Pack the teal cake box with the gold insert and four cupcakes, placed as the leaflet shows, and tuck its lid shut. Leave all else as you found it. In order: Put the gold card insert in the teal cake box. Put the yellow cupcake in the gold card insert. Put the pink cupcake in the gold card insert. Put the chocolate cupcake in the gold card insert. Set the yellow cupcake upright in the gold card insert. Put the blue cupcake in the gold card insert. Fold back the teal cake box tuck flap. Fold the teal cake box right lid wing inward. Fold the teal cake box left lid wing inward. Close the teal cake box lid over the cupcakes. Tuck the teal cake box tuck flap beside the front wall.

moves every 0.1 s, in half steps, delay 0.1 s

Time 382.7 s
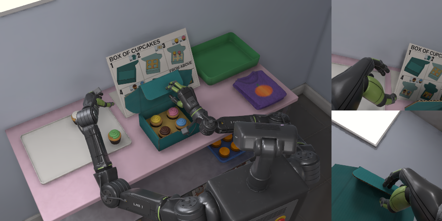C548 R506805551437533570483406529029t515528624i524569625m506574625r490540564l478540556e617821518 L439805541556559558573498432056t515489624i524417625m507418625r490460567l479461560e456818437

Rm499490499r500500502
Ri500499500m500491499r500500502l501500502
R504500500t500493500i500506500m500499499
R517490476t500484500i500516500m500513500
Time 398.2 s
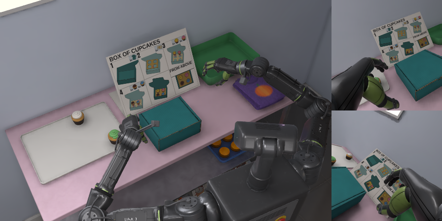C548 R550798565453587516425452545056t515512624i523582625m506583625r490540566l478539560e654798516 L476813504526591533540521411084t515503624i524404625m506403626r490459566l479461559e442804402

hold
hold
hold
hold
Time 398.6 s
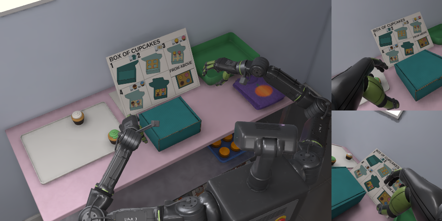C548 R550798565453587516425452545056t515512624i523582625m506583625r490540566l478539560e654798516 L476813505526591533540521411084t515503624i524404625m506403626r490459566l479461559e442804402

hold
hold
hold
hold
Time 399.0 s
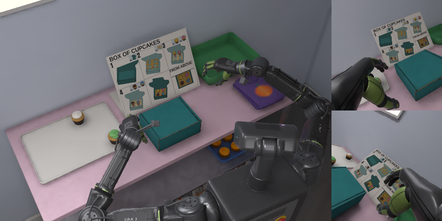C548 R550798565453587516425452545056t515512624i523582625m506583625r490540566l478539560e654798516 L476813505526591533540521411084t515503624i524404625m506403626r490459566l479461559e442804402

done
